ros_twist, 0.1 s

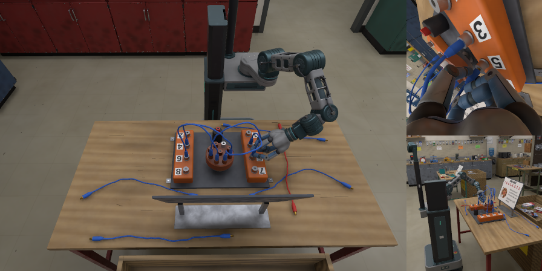R 1 -593 116, -76 -6 -65, 18 -98 -13, 10, tips 0 -17 160, -15 0 130, 0 12 155, 23 0 97. Base. Camera -253 -1186 990, 1 62 -78, 100 -2 0

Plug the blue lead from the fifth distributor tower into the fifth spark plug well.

twist: {linear: {x: 0.000, y: 0.001, z: -0.030}, angular: {x: 0.00, y: 0.00, z: 0.00}}
gripper: {position: 0.000}
thumb: {thumb_x: 0.000, thumb_y: 0.000, thumb_z: 0.000}
index: {index_x: 0.000, index_y: 0.000, index_z: 0.000}
middle: {middle_x: 0.000, middle_y: 0.000, middle_z: 0.000}
ring: {ring_x: 0.000, ring_y: 0.000, ring_z: 0.000}
cmd_vel: {linear: {x: 0.000, y: 0.000}, angular: {z: 0.00}}
